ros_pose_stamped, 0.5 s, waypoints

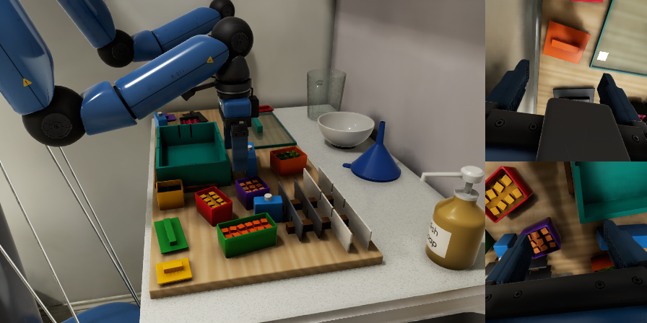R 479 -129 107, 0 0 -100, 0 100 0, 94. L 528 357 108, 0 0 -100, 0 -100 0, 94. Base. Camera 370 -826 445, 16 88 -45, 98 -18 -2
right_pose: {position: {x: 0.4790, y: -0.1294, z: 0.1072}, orientation: {x: 0.000, y: 1.000, z: 0.000, w: 0.000}}
right_gripper: {position: 0.0940}
left_pose: {position: {x: 0.5279, y: 0.3567, z: 0.1079}, orientation: {x: -1.000, y: 0.000, z: 0.000, w: 0.000}}
left_gripper: {position: 0.0940}
base: {forward: 0.0000, left: 0.0000, turn_left: 0.000}

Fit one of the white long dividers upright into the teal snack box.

right_pose: {position: {x: 0.5040, y: -0.1501, z: 0.1069}, orientation: {x: -0.130, y: 0.992, z: 0.000, w: -0.001}}
right_gripper: {position: 0.0540}
left_pose: {position: {x: 0.5288, y: 0.3573, z: 0.1071}, orientation: {x: -1.000, y: 0.000, z: 0.000, w: 0.000}}
base: {forward: 0.0003, left: 0.0002, turn_left: 0.000}
